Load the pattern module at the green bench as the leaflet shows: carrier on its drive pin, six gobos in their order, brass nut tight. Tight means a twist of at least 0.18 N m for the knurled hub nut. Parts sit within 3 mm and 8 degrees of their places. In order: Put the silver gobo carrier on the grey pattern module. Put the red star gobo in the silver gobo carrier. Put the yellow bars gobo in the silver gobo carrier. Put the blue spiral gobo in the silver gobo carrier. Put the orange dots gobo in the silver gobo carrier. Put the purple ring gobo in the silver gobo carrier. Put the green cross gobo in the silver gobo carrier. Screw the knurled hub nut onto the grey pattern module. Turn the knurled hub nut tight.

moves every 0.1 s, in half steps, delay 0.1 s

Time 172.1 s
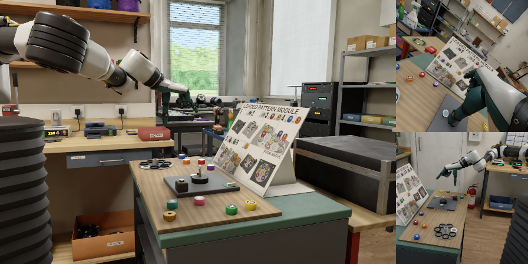C508 R484521491522596519586471543072t515488623i515606624m506544575r490540566l479539560e432478393

R518528485502508506500e478578503
R512530492504506507500e480582509
R507528496503504508500
R504526499502502506500
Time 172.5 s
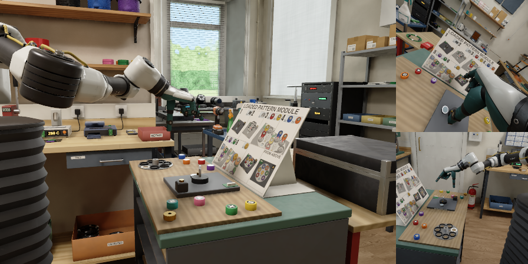C508 R488527487519596520589475537072t515488623i515606624m506544575r490540566l479539560e427494393

R503522501501502504500
R501518504501502504500
R499512504501502504500
R499504504
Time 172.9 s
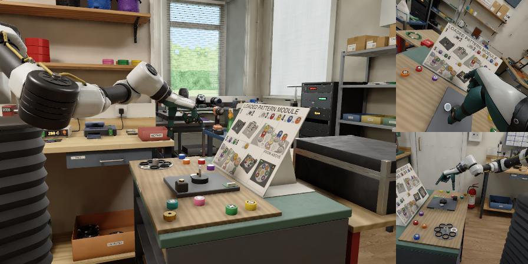C508 R488532487515597521591478536072t515488623i515606624m506544575r490540566l479539560e424505395

hold
R499498503
hold
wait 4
R498496507
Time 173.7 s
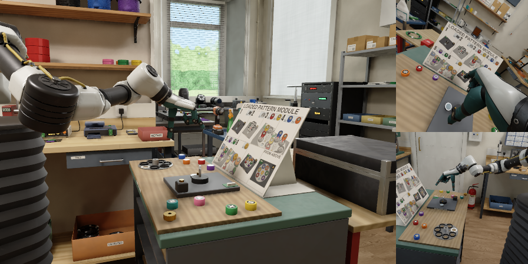C508 R488532487515597521591478536072t515488623i515606624m506544575r490540566l479539560e423506396

R498494507
hold
hold
R497498503
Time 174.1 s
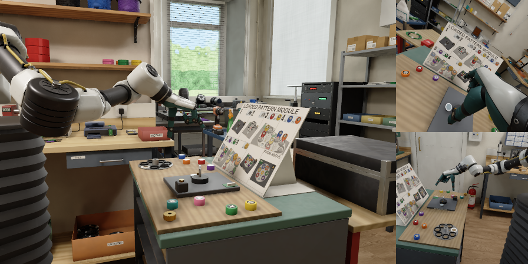C508 R488532488515597521591478536072t515488623i515606624m506544575r490540566l479539560e423508397

hold
R498500505t500510501i500490501
R498502513501498502500t500512501i500489501
R497504522501496504500t500514501i500486501
R493508530502494506500t500512500i500487500
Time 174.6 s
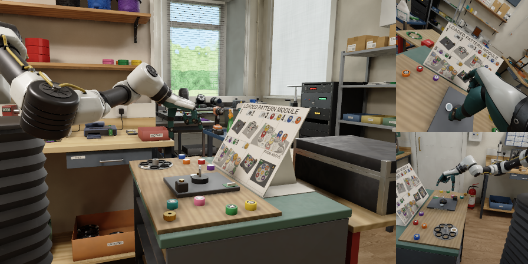C508 R488532488515597522591478536059t515496624i515596625m506544575r490540566l479539560e422511399

R491512537504494505500t500513500i500487500
R488516546504492507500t500513500i500488500
R487518555505490509500t500512500i500488500
R482520559506488511500t500510500i500490500
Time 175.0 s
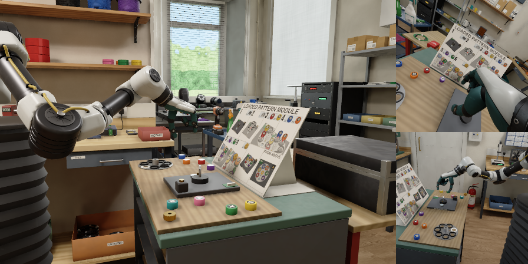C508 R486535495510597524590481540036t515511624i516581625m506544575r490540566l479539560e419524410

R480522558506488511500t500508500i500495500
R477522556505488509500t500502500i500497500
R474522553506488511500t500499500i499500500
R467522553506488511500t500505499i500493499m500500499r500500499l500500499
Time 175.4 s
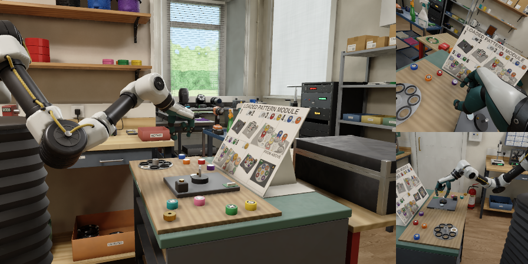C508 R483540506500596528587486546021t515522625i516572625m506544575r490540566l479539560e415534426

R465522552506488511500t500502500i500499500l501500500
R462522551506488511500t500507499i500494499l500500499
R461522547504488511500t500499500i500502500m500500501l501500500
R458522544504486511500
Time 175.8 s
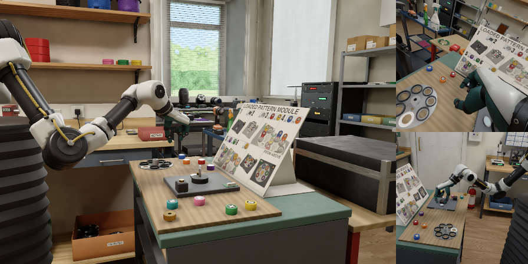C508 R476545517491594532584491553017t515524624i516569625m506544574r490540566l479539559e410539437

R455520543506486511500l500500501
R454522539506488511500
R453520535504488511500
R454518533504488511500
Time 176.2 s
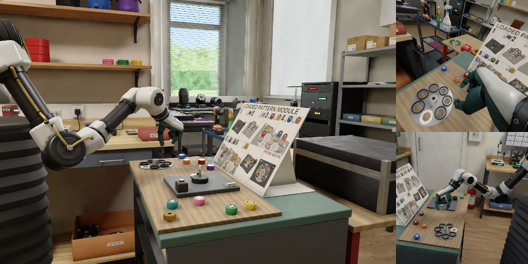C508 R467550525480592533580495560019t515523624i516570625m506544575r490540566l479539560e405542444

R458514527503490509500
R465512520503492508500
R472510516502494506500
R477506512501494504500
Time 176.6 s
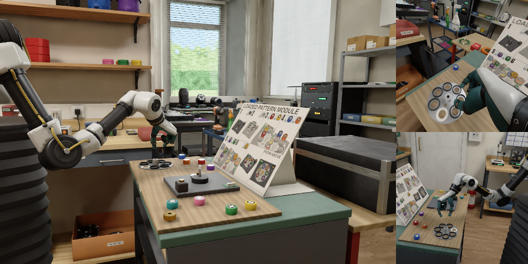C508 R459553531472590534575499566019t515523624i516570625m506544575r490540566l478539560e401544448

R484504508
R491504503
R494504502
R498502501
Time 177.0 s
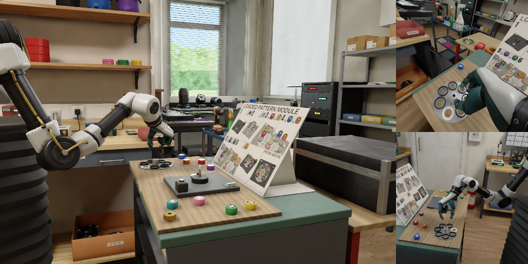C508 R456555533469589533574500568019t515523624i516570625m506544575r490540566l478539560e399545450

R498500501
hold
hold
hold
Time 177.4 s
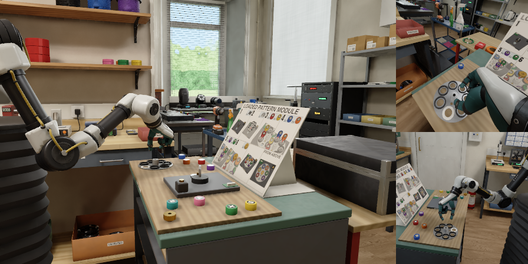C508 R456556533469589533574500568019t515523624i516570625m506544575r490540566l478539560e398545450

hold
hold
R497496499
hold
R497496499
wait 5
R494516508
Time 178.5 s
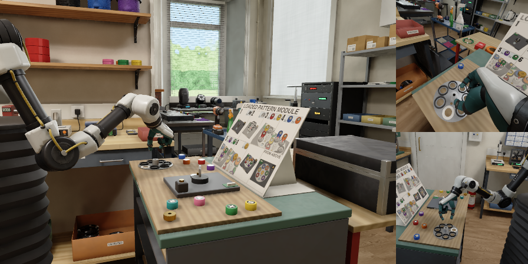C508 R456556532469589533574500568019t515523624i516570625m506544575r490540566l478539560e398545450

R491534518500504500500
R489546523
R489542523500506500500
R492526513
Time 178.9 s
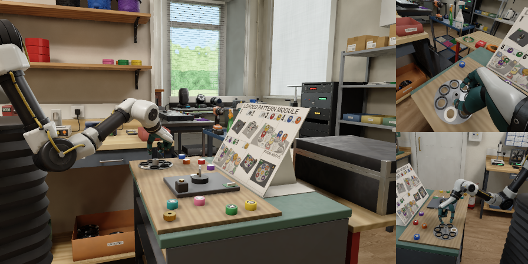C508 R455562535470589534575500566019t515523624i516570625m506544575r490540566l478539560e395546452

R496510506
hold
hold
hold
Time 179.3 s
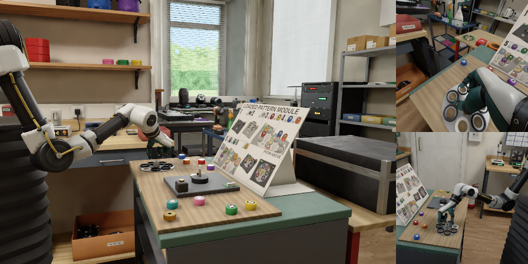C508 R454565537470589534576500565019t515523624i516570625m506544575r490540566l478539560e392547454

hold
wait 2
R502490487
R509484470500498500500
R517476444500496500500
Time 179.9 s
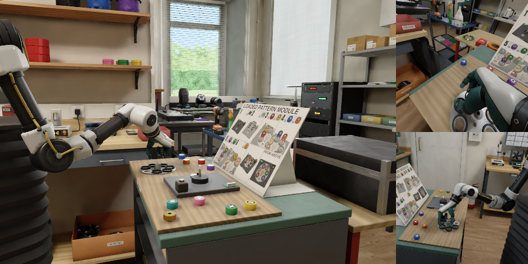C508 R454565536470589534576500565019t515523624i516570625m506544575r490540566l478539560e393547453

R520470428500494500500
R518474435
R512484454500496500500
R503496478
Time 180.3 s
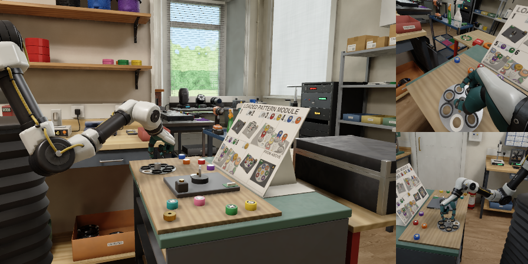C508 R458561524470589533574500567019t515523624i516570625m506544575r490540566l478539560e401544438

R500502494
hold
R499502503
hold
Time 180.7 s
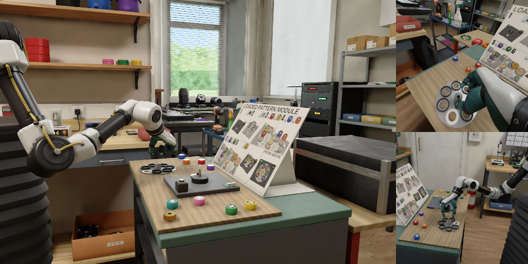C508 R459561521469589533573500568019t515523624i516570625m506544575r490540566l478539560e403543433

hold
hold
R498514501500504500500
R496532501500506500500
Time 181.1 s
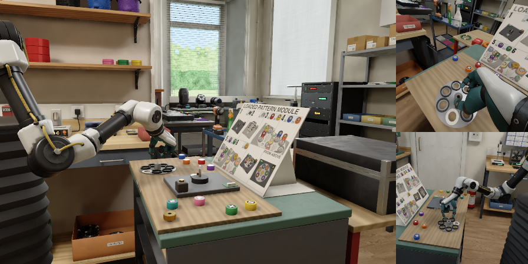C508 R459561521469589533573500568019t515523624i516570625m506544575r490540566l478539560e403543433

R496540501500506500500
R496534501t500505500i499497500
R498524501
R498514501i500497500
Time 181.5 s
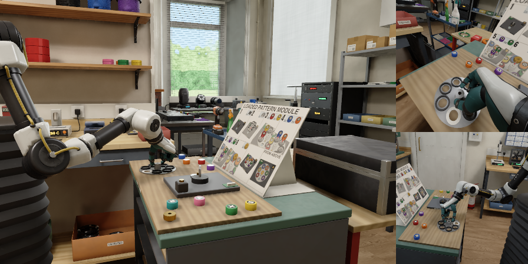C508 R459569521470589534575500566016t515525624i515569625m506544575r490540566l478539560e399545434

R498504501t500503500i500496500
Rt500499500
R498498501i500496500
Rt500502500i500499500
Rt501507499i501494499m500500498r500500499l501500498
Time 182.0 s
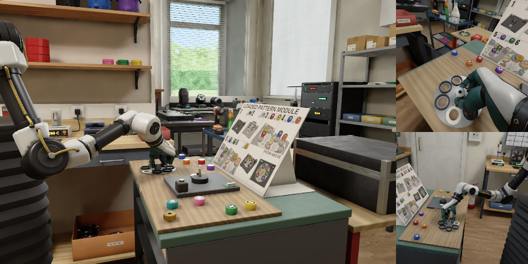C508 R459570521470589534576500566013t515526624i515566625m506544575r490540566l478539560e398545434

Rt501512497i502490497m500500497r500500497
Rt501512497i502489497m500500497l501500497
R500488500500502500500t500512497i501488497m500500497r500500497
R501474497500504500500t501512497m500500497r500500497l501500497
R507460489500512500500m500500497r500500497
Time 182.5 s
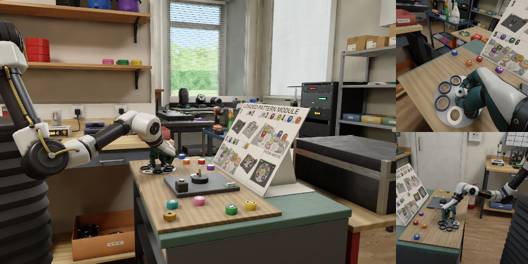C508 R459570521470589534576500565010t515529624i516565625m506544571r490540563l479539557e398545434

R514452478500526500500m500500497r500500497l500500498
R519454470500536500500m500500497r500501497l500500498
R523462467500538500500
R523472467500540500500m500500497r500501498l500501498
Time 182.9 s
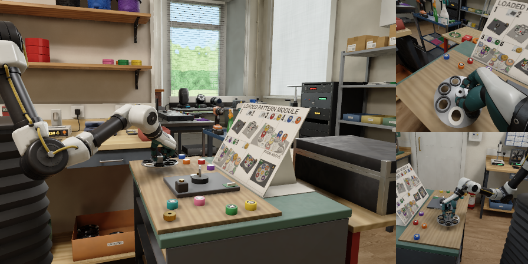C508 R462562517476589539585500553010t514529624i515564625m506544567r490540559l479540554e399544431

R523478467500540500500
R523480469499540498500
R523484469499540498500t503512497m500501498r499501499l500501499
R523484469500540500500
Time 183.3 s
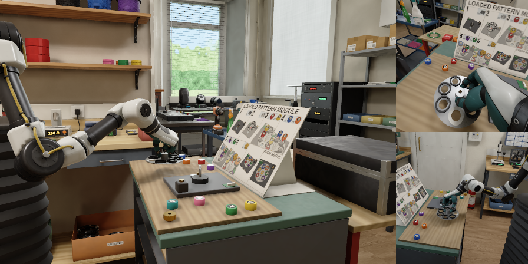C508 R468558511487589544596500528010t514529624i515564625m506544564r490541557l479540552e398544427

R524486466498540501500
R524484466498540501500r500502499l500501499
R523486469500540500500
R523486469499540498500
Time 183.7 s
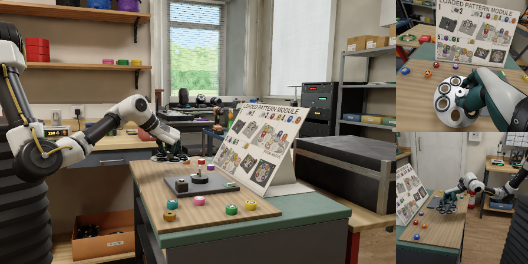C508 R473555504499589545600501500010t515529624i515564625m506545563r490542556l478542551e397544428

R523486469499540498500
R524484471500542500500
R524486471498542501500
R524484471498540501500
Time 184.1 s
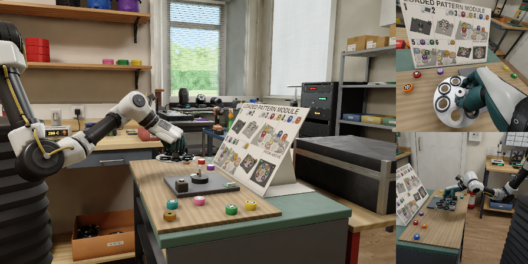C508 R479553497512589544596500473010t515529624i515564625m506545563r490543556l478542551e397545431

R523486469498540501500
R523484469500540500500
R523486469500540500500
R524484471499540498500
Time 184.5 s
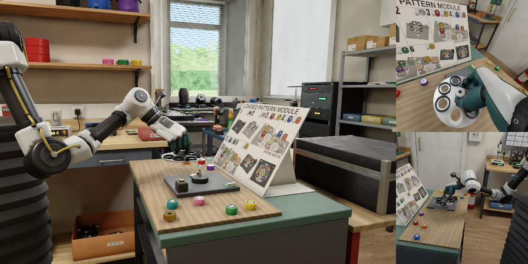C508 R484551491523589539585501447010t515529624i515564625m506545563r490543556l478542551e400544436

R524486471497540499500
R524484471498542501500
R524484471500540500500
R524486471500540500500
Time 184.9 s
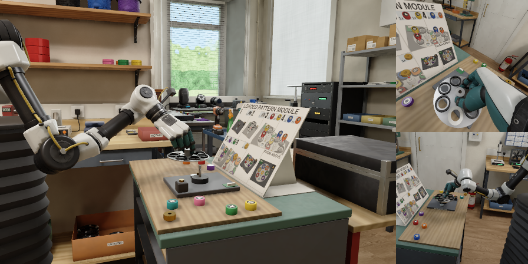C508 R490548484533589530567500426010t515529624i515564625m506545563r490543556l478542551e403543441

R525490468499540498500
R524494471500540500500
R524498471500540500500
R519506476498534501500
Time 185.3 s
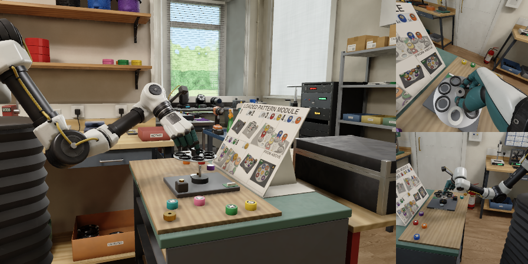C508 R496547478541589520544500410010t515529624i515564625m506545563r490543556l478542551e409540446

R513514483497524499500
R505518490500512500500
R499512496t501511497
R497504499
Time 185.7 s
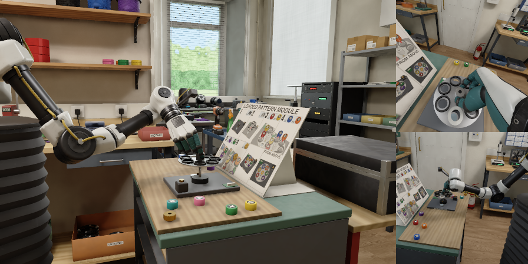C508 R499550474543589512528500404010t515529624i515564625m506545563r490543556l478542551e411538449

R496500501
hold
hold
hold
R496500501497508497500
